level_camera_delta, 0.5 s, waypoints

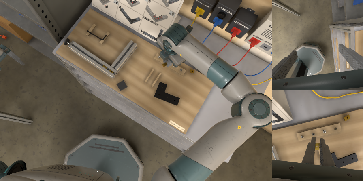R 153 947 364, 5 100 3, 58 -1 -81, 14. L -479 827 257, 0 100 0, 56 0 83, 128. Base. Camera 1867, 1 97 24, 100 -1 0

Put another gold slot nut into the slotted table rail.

R404500593495473507486 L500500500 B500500500
